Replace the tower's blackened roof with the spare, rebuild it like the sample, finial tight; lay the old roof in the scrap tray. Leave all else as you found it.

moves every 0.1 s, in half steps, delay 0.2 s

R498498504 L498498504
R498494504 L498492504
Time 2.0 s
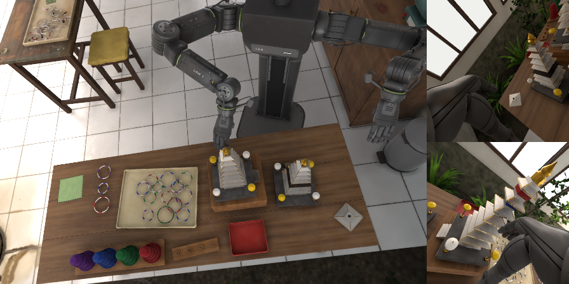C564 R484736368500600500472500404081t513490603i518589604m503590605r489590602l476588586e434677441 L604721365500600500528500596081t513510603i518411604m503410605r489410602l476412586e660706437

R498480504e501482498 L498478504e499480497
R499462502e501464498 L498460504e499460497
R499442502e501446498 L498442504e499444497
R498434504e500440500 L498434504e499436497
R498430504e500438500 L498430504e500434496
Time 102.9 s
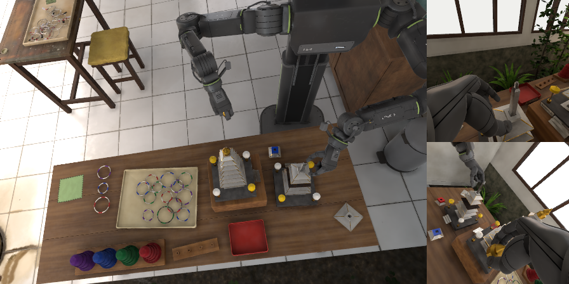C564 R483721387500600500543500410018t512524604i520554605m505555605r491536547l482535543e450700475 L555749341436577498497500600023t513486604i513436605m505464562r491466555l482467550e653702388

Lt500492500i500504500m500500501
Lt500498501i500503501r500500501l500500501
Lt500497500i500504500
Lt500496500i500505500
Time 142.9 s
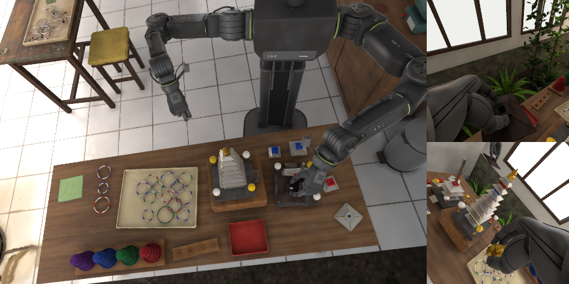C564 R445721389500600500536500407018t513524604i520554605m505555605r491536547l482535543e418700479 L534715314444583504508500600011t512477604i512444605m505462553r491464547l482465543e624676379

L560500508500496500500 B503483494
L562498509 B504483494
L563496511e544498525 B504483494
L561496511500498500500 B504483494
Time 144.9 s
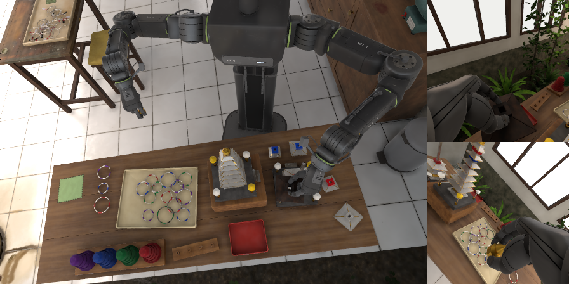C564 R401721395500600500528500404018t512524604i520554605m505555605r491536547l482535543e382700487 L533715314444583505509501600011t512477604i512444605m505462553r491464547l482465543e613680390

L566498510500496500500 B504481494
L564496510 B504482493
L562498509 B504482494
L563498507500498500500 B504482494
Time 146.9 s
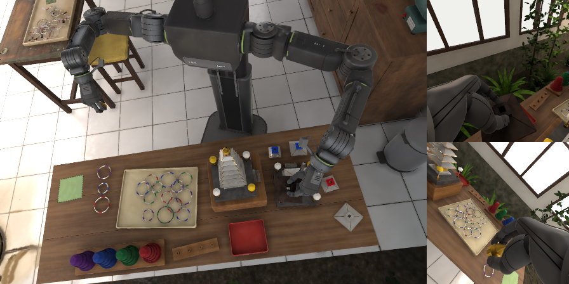C564 R359721404500600500520500402018t512524604i520554605m505555605r491536547l482535543e348700497 L532715314444583505510500600011t512477604i512444605m505462553r491464547l482465543e588687404

L549496509498498499500 B503486495
L545496507 B503487495
L543498507 B503488496
L543498507500498500500 B503488496
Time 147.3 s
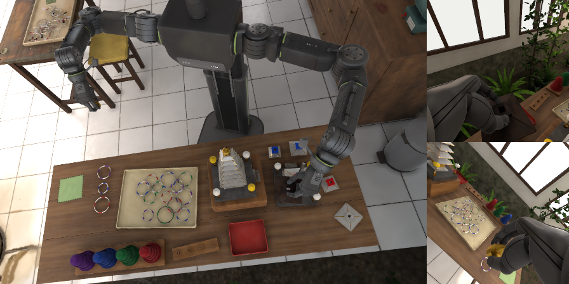C564 R352721406500600500518500402018t512524604i520554605m505555605r491536547l482535543e343700499 L532715314444583506510500599011t512477604i512444605m505462553r491464547l482465543e583687406

L543498507 B503488496
L541498506500496500500 B502489496
L537498506 B502489496
L537498506 B502489496
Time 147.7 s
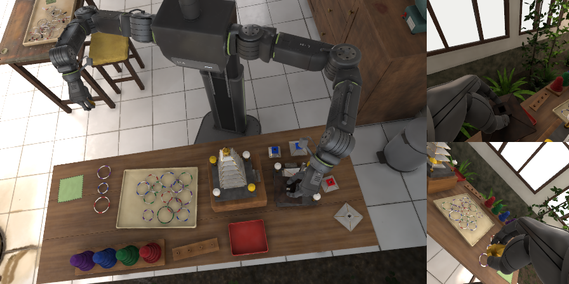C564 R346721408500600500517500401018t512524604i520554605m505555605r491536547l482535543e338700501 L532715314444583505510501599011t512477604i512444605m505462553r491464547l482465543e578687407

L537498506 B503490497
L533498504 B502491497
L533498504500498500500 B502491497
L532498506 B502491497
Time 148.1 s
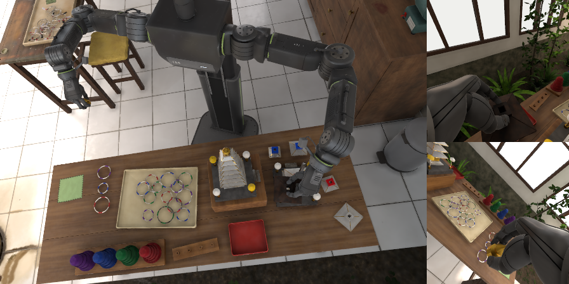C564 R341721410500600500516500401018t512524604i520554605m505555605r491536547l482535543e334700503 L532715314444583505510500599011t512477604i512444605m505462553r491464547l482465543e573688408

Rt502511497m501493497 L530496507 B502492497
L526496505 B502493497
L524496505500498500500 B502493498
L524498505 B502493498
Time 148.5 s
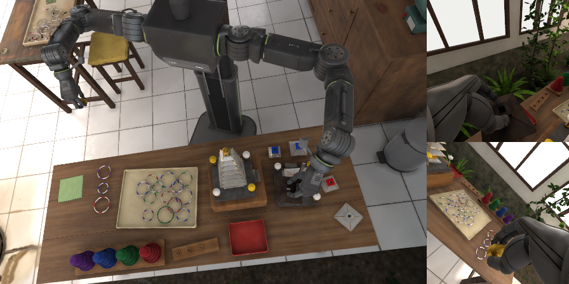C564 R338721410500600500515500401018t512524604i520554605m505555605r491536547l482535543e330700504 L532715314444583505510500600011t512477604i512444605m505462553r491464547l482465543e570688408

L522498504 B501494498
L520498505 B501494498
L519498507 B501495498
L517498506 B501495498
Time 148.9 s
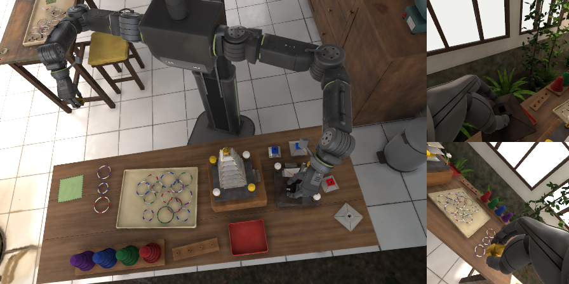C564 R334721411500600500515500401018t513524604i520554605m506555605r491536547l482535543e328700505 L532715313444583505510500600011t512477604i512444605m505462553r491464547l482465543e567688408

L514498504 B501496499
L512498503500498500500 B501496499
L512498503
B500498499
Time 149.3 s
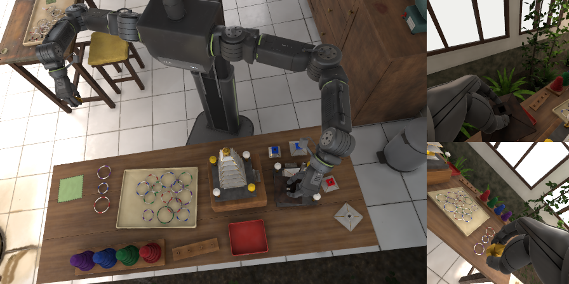C564 R332721412500600500514500401018t513524604i520554605m506555605r491536547l482535543e326700506 L532715314444583505510500599011t512477604i512444605m505462553r491464547l482465543e565688408

L509496504 B500498499
hold
L503496503
hold
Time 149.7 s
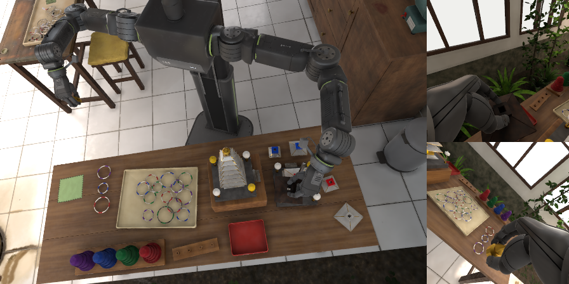C564 R331721413500600500514500401018t513524604i520554605m506555605r491536547l482535543e325700506 L532715314444583505510500600011t512477604i512444605m505462553r491464547l482465543e564688409

hold
hold
hold
hold
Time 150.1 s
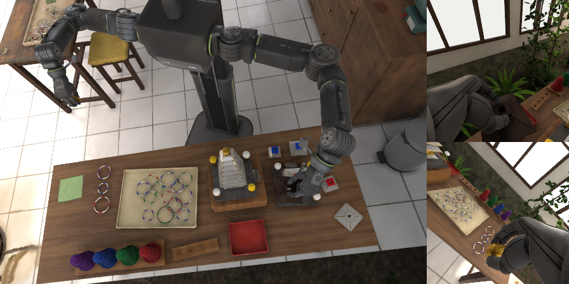C564 R330721413500600500514500401018t513524604i520554605m506555605r491536547l482535543e325700506 L532715314444583505510500600011t512477604i512444605m505462553r491464547l482465543e564688409

R498502504 L498498504
R499510502e500510500 L499508502e500512500
R499526502e500526500 L501524503e500526500
R501544503e500542500 L501542503e500542500
R501560503e501552503 L501556503e500550500
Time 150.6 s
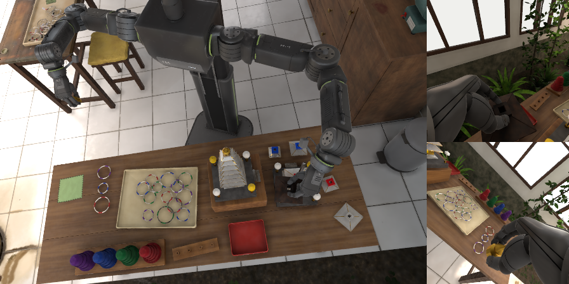C564 R330722413500600500514500401018t513524604i520554605m506555605r491536547l482535543e325700507 L532716314444583505510500600011t512477604i512444605m505462553r491464547l482465543e564688409

R501564503e501554503 L499562502e500554500
R498560504e501554503 L498558504e500554500
R498554504e500554500 L498554504e500554500
R498550504e498554499 L500550504e500554500
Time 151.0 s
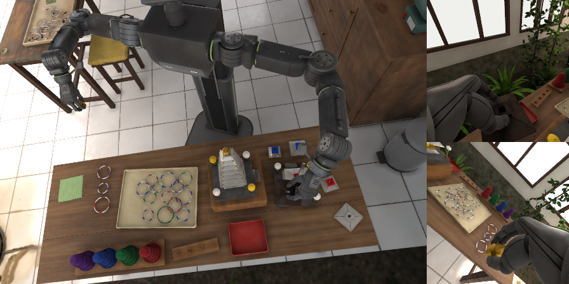C564 R330731413500600500514500401018t513524604i520554605m506555605r491536547l482535543e325707507 L532725314444583505510500600011t512477604i512444605m505462553r491464547l482465543e564695409

R499552502e498554499 L501552503e500556500
R499554502e499556497 L501552503e499558497
R499556502e498558499 L499554502e499558497
R499554502e499558497 L499552502e499558497
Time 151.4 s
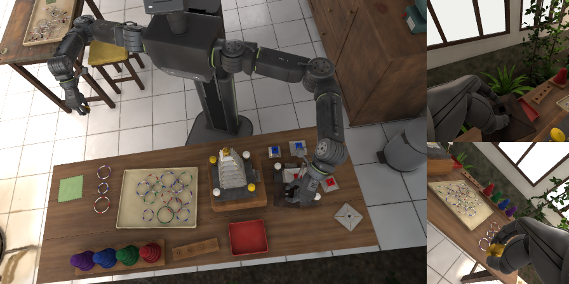C564 R330740413500600500514500401018t513524604i520554605m506555605r491536547l482535543e325716507 L532734314444583505510500600011t512477604i512444605m505462553r491464547l482465543e564704409

R501546503e499556497 L499544502e499556497
R500532504e497544497 L499530502e499544497
hold
hold
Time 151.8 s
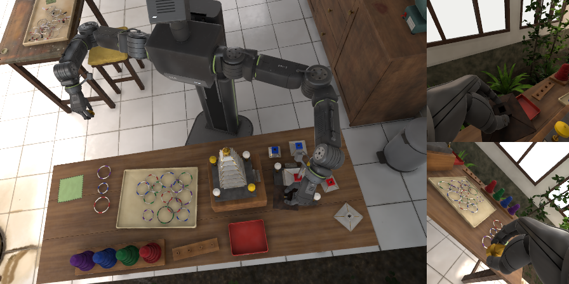C564 R330748413500600500514500401018t513524604i520554605m506555605r491536547l482535543e325725507 L532743314444583505510500600011t512477604i512444605m505462553r491464547l482465543e564713409

L500498504
R499500502
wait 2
L484502492
L465504480
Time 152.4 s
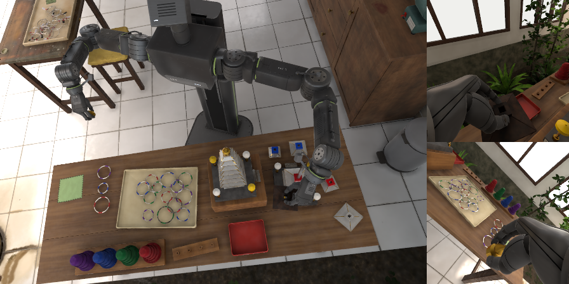C564 R330750413500600500514500401018t513524604i520554605m506555605r491536547l482535543e325728506 L532744314444583505510500600011t512477604i512444605m505462553r491464547l482465543e564716409

L438510463
L419514447
L405520439
L401524437499502502500
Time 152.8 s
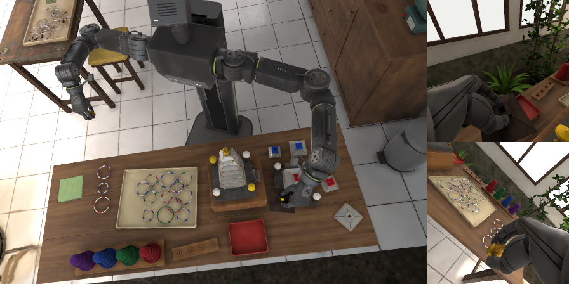C564 R330750413500600500514500401018t513524604i520554605m506555605r491536547l482535543e325728506 L528745311444583505510500600011t512477604i512444605m505462553r491464547l482465543e562716406

Re500500500 L401528437e453498425
L403534438
L406542437499500502500
L410552437
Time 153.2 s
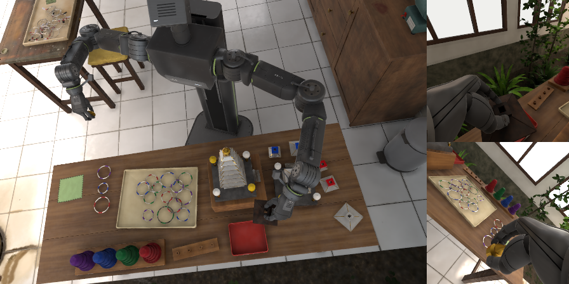C564 R330750413500600500514500401018t513524604i520554605m506555605r491536547l482535543e325728506 L513749301444582506511500599011t512477604i512444605m505462553r491464547l482465543e556717395

L419566441
L432580447499500502500
L450596460
L471610471
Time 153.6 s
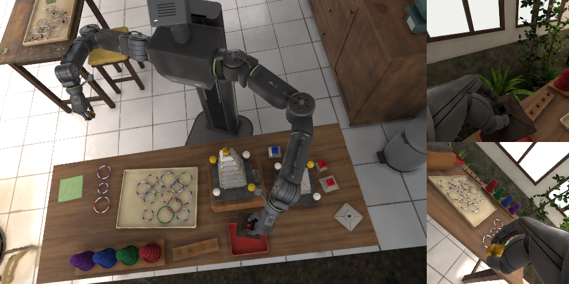C564 R330750413500600500514500401018t513524604i520554605m506555605r491536547l482535543e325728506 L499755292443582506511500599011t512477604i512444605m505462553r491464547l482465543e547718383

L493618486500500500500
L510620498e469556481
L519616507499500502500e476556491
L524608511
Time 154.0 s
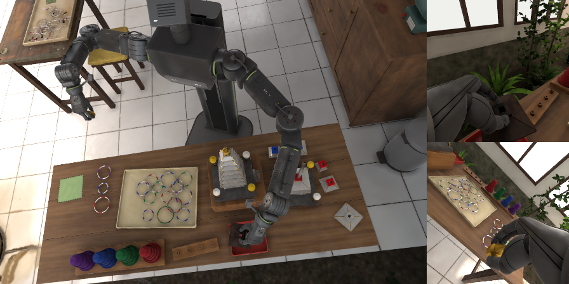C564 R330750413500600500514500401018t513524604i520554605m506555605r491536547l482535543e325729507 L491773285442581507512500599011t512477604i512444605m505462553r491464547l482465543e538725376

L521586512500500500500
L515562511
L509534509
hold
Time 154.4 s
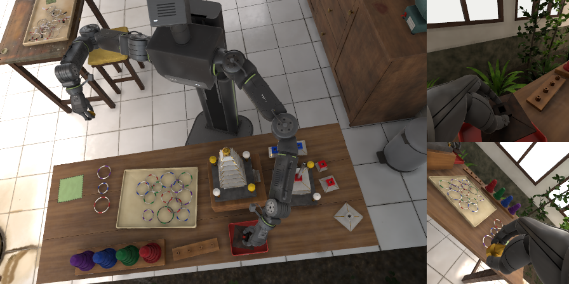C564 R330750413500600500514500401018t513524604i520554605m506555605r491536547l482535543e325728507 L494791286442581507512500599011t512477604i512444605m505462553r491464547l482465543e535734376

hold
hold
hold
hold
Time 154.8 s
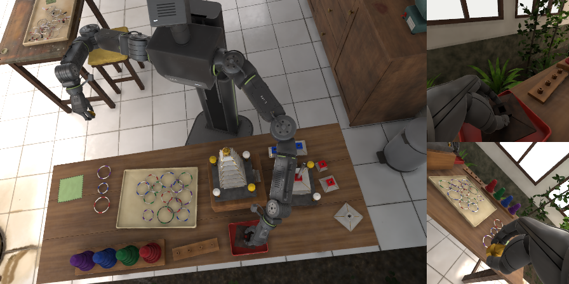C564 R330750413500600500514500401018t513524604i520554605m506555605r491536547l482535543e325728507 L495796287442581508512499599011t512477604i512444605m505462553r491464547l482465543e534737376

hold
L499496502
hold
Lt503485496i503517494
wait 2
L501514503
L502530501499498502500
L502548501
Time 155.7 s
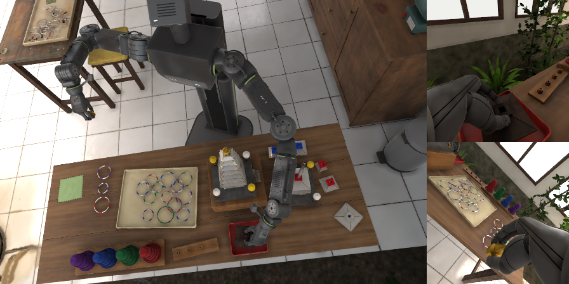C564 R330750413500600500514500401018t513524604i520554605m506555605r491536547l482535543e325728507 L495796286442581508512499599012t513478604i513445605m505462553r491464547l482465543e534737376

L502554501
L501548503499498502500
L501540503t501487497i502512497
L501524503500498500500t500496499i500504499
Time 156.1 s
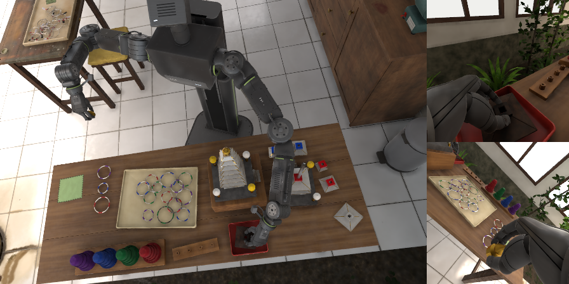C564 R330750413500600500514500401018t513524604i520554605m506555605r491536547l482535543e325728507 L495801286441581507511500599012t513478604i513445605m505462553r491464547l482465543e531741375

L499514502t500501500i500499500
Li500499500
Lt500502500i500499500
Lt500502500i500498500
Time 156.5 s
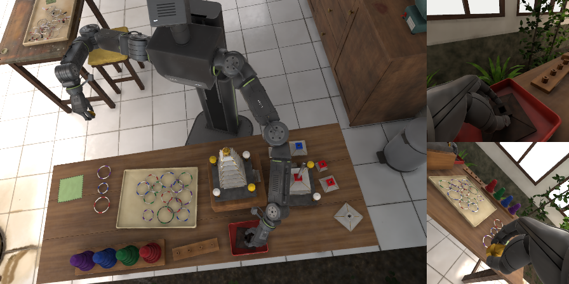C564 R330750413500600500514500401018t513524604i520554605m506555605r491536547l482535543e325728507 L495807286441580507511500599013t513479604i512444605m505462553r491464547l482465543e527745375

Lt500506500i500494500m500500502r500501501l500501501
Lt500508500i500490500m500501505r500502503l500500502
Lm500502506r500501505l500501503
Lm500501506l501502503
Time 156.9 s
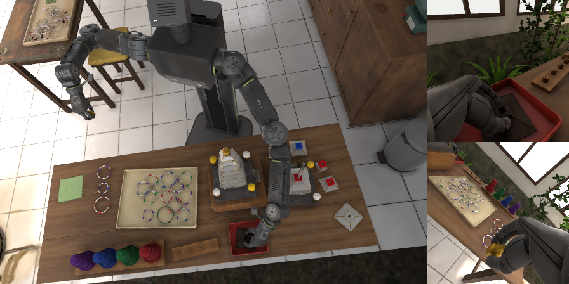C564 R330750413500600500514500401018t513524604i520554605m506555605r491536547l482535543e325728507 L495808286441581507510500599020t513484604i512439605m505463554r491465548l482465543e527745375

L501498503m500500505r500500502l501501504
Rm499494498 L501486503r500500502l500500503
L501466503
L497440501r500500502l500500501
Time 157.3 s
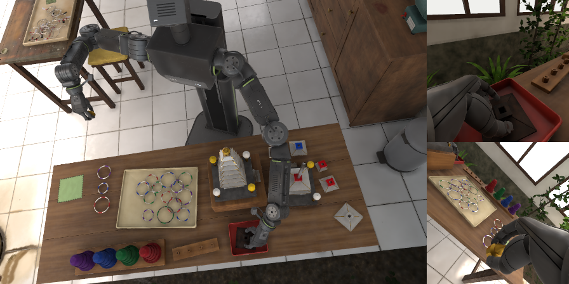C564 R330750413500600500514500401018t513524604i520554605m506555605r491536547l482535543e325728507 L495808286441581507510500599028t512489604i512433605m505464561r492466552l482467548e527745375

L493418497r500500502
L485400495e533436500
L481384493l500500501
L480374495
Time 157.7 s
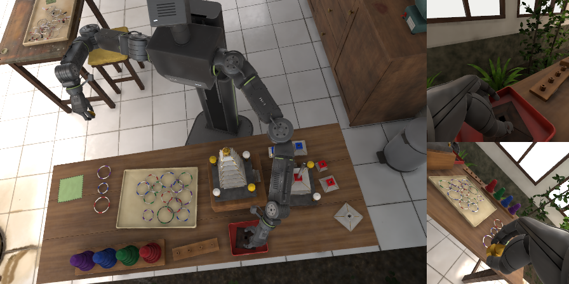C564 R330750413500600500514500401018t513524604i520554605m505555605r491536547l482535543e325728507 L494798286441581506510500599028t513489604i512433605m505464562r492466555l482467549e531740376

L485368500500500500500
L494368508499500497500
L507368519
L525376531l501501500e546442534
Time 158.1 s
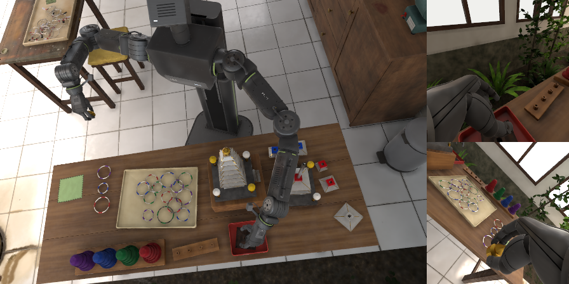C564 R330750413500600500514500401018t513524604i520554605m505555605r491536547l482535543e325729506 L492781285442581506510500599028t513489604i512433605m505464562r492466555l482467550e536729376

Rt500512497 L545388545e554452545
L566404557500500500500e559462558
L583422564
L594436569501500498500
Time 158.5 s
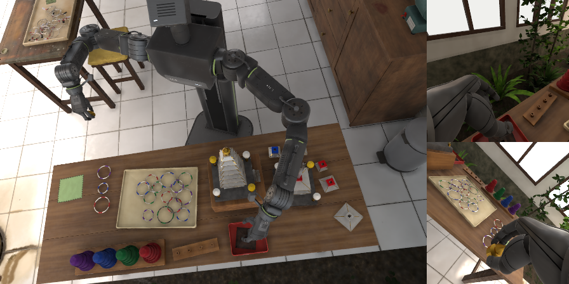C564 R330750413500600500514500401018t513524604i520554605m505555605r491536547l482535543e325728507 L494761288443582505510500600028t513489604i512433605m505464562r492466555l482467550e544719380

L601450573
L604458574
L608464576
L603470574
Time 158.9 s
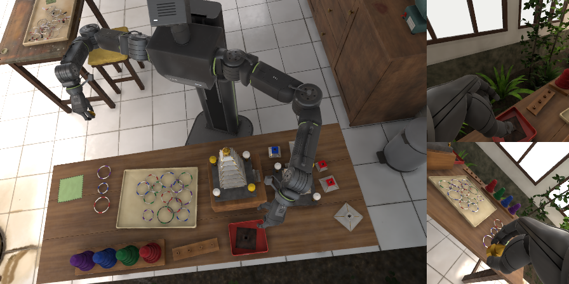C564 R330750413500600500514500401018t512524604i520554605m505555605r491536547l482535543e325728507 L508750298443582505509500600028t513489604i512433605m505464562r492466555l482468550e554716392

L595476566
L577484553498502499500
L556490537
L531494523
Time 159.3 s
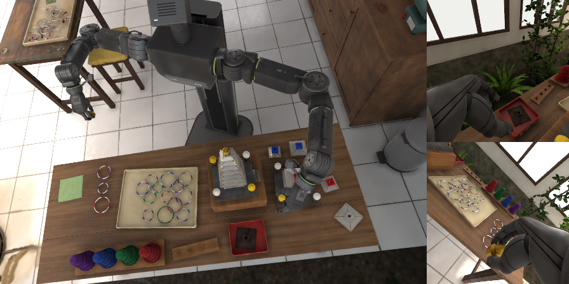C564 R330750413500600500514500401018t512524604i520554605m505555605r491536547l482535543e325728506 L527745310443582505509500600028t513489604i512433605m505464562r492466555l482468550e562716404

L515496511501500498500
hold
hold
hold
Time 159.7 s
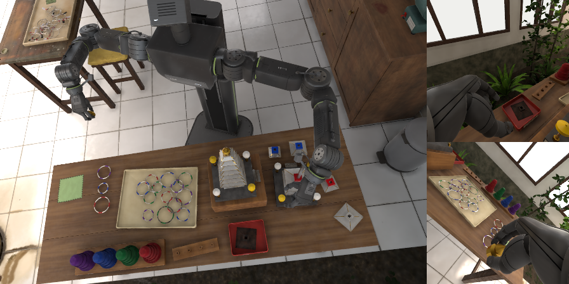C564 R330750413500600500514500401018t512524604i520554605m505555605r491536547l482535543e325728506 L532744314444583505510501600028t513489604i512433605m505464562r492466555l482468550e564716409

hold
R501492503 L501490503
R501478503e498482499 L501476503e500484500
R499460502e499466497 L501458503e500468500
R499442502e499450497 L499442502e500452500
R499436502e499444497 L498438504e500446500
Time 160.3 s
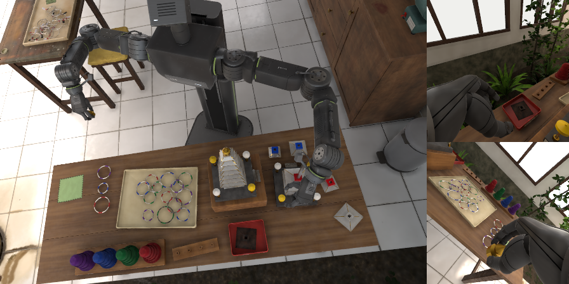C564 R330749413500600500514500401018t512524604i520554605m505555605r491536547l482535543e325728506 L533743314444583505510500600028t513489604i512433605m505464562r492466555l482468550e564716409

R501438503e498442499 L498440504e500444500
R501444503e500444500 L499444502e500444500
R501444503e500444500 L501444503e500444500
R499446502e500444500 L501444503e500444500
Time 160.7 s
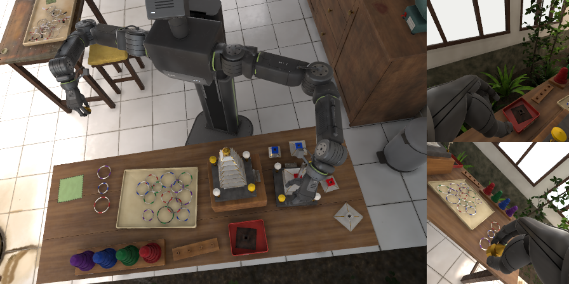C564 R330739413500600500514500401018t512524604i520554605m505555605r491536547l482535543e325719506 L532733314444583505510500600028t513489604i512433605m505464562r492466555l482468550e564708409

R499444502e500444500 L501444503e500444500
R499444502e500444500 L499444502e500444500
R501442503e500444500 L499442502e500444500
R501448503e501444503 L499446502e500444500
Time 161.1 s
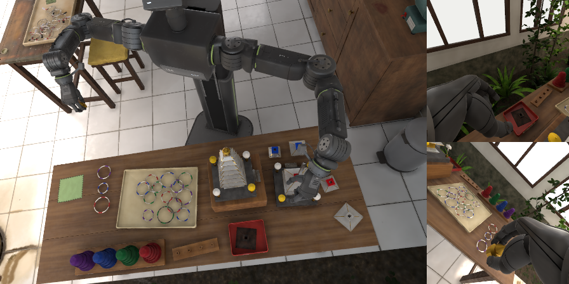C564 R330732413500600500514500401018t512524604i520554605m505555605r491536547l482535543e325711506 L533726314444583505510500600028t513489604i512433605m505464562r492466555l482468550e564699409

R501460503e503452503 L499458502e500450500
hold
R498492504
hold
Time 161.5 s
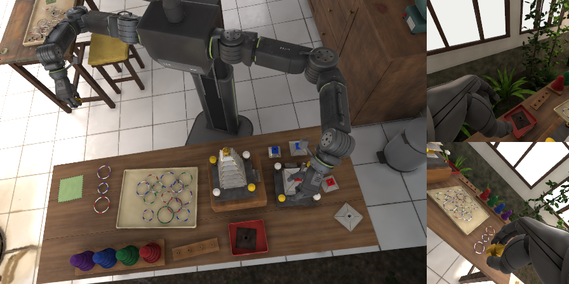C564 R330722413500600500514500401018t512524604i520554605m505555605r491536547l482535543e325702506 L532716314444583505510500600028t513489604i512433605m505464562r492466555l482468550e564690408

L501498503
hold
hold
hold
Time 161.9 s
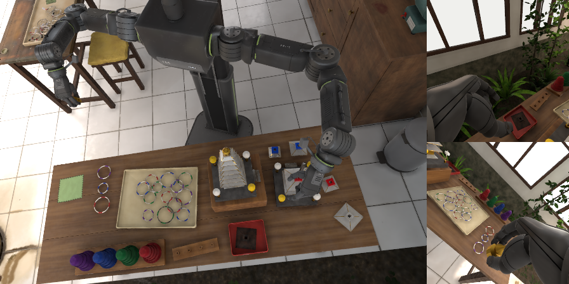C564 R330722413500600500514500401018t512524604i520554605m505555605r491536547l482535543e325700506 L532715314444583505510500600028t513489604i512433605m505464562r492466555l482468550e564688408

R501498503 B499505502
B497512504
B495520507
B494526510
B492534513
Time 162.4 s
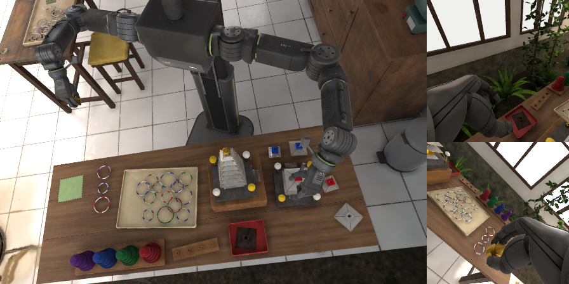C564 R331722413501600500514500401018t512524604i520554605m505555605r491536547l482535543e327700506 L533715314444583505509500600028t513489604i512433605m505464562r492466555l482468550e566688409

B490541515
B489547517
B488551519
B486556521
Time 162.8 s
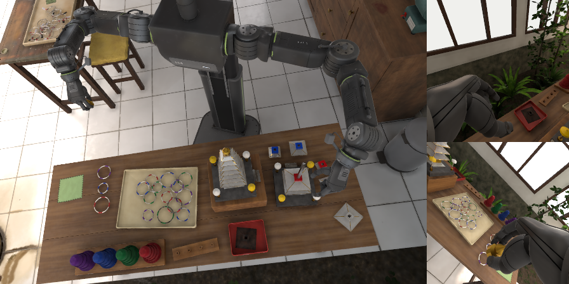C564 R345722408500600500517500401018t512524604i520554605m505555605r491536547l482535543e339700500 L550715316444583503506500600028t513489604i512433605m505464562r492466555l482468550e581688412

B484561523
B484564524
B483567525
B483568526
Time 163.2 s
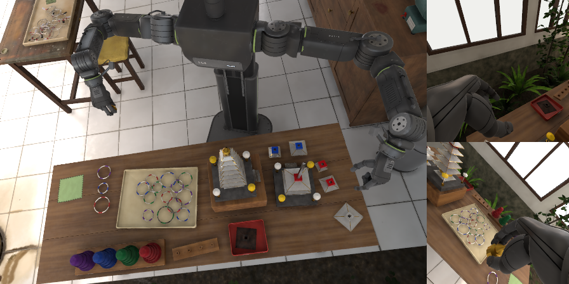C564 R371722400500600500523500403018t512524604i520554605m505555605r491536547l482535543e361700492 L581715320444583500501500600028t513489604i512433605m505464562r492466555l482468550e608688418

B483569526
B483569526
B483568525
B483566525
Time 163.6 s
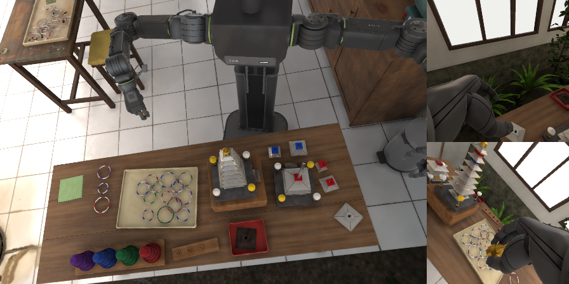C564 R409721392500600500530500405018t512524604i520554605m505555605r491536547l482535543e388700484 L626715329444583496493500600028t513489604i512433605m505464562r492466555l482468550e640688428

B484564524
B485561523
B486556521
B487551519
